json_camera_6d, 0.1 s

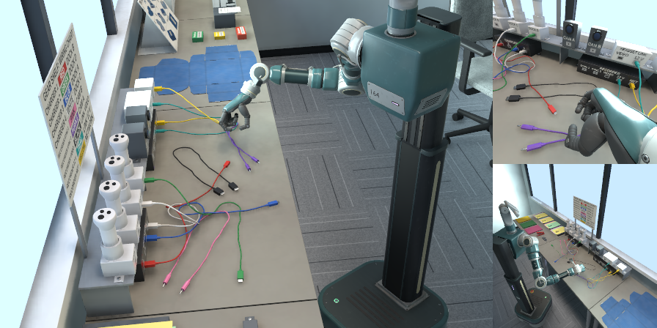R -37 -112 2072, 9 99 14, -99 10 -5, 13, tips 17 27 107, 17 66 108, 7 43 74, -10 40 66, -21 39 59. Base. Camera 1168, -5 -82 -57
{"arm": {"position": [-0.037, -0.112, 2.072], "rotation": [0.064, 0.131, -0.989, -0.994, 0.097, -0.051], "gripper": 0.013, "thumb": [0.017, 0.027, 0.107], "index": [0.017, 0.066, 0.108], "middle": [0.007, 0.043, 0.074], "ring": [-0.010, 0.040, 0.066], "little": [-0.021, 0.039, 0.059]}, "base": [0.000, 0.000, 0.000]}

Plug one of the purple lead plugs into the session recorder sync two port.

{"arm": {"position": [-0.011, -0.092, 2.060], "rotation": [0.268, 0.096, -0.959, -0.944, 0.227, -0.241], "gripper": 0.013, "thumb": [0.017, 0.028, 0.106], "index": [0.017, 0.066, 0.108], "middle": [0.007, 0.044, 0.074], "ring": [-0.010, 0.040, 0.067], "little": [-0.021, 0.039, 0.060]}, "base": [0.000, 0.000, 0.000]}
